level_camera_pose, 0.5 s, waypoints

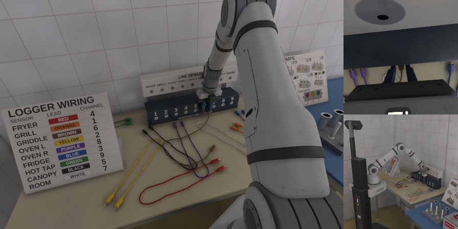R 150 519 754, -4 99 13, 97 1 26, 26. Base. Camera 568, -3 58 81, 100 5 0
R538630438496599513597501526026 B500500500

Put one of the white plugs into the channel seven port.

R539622435497599513599501516027
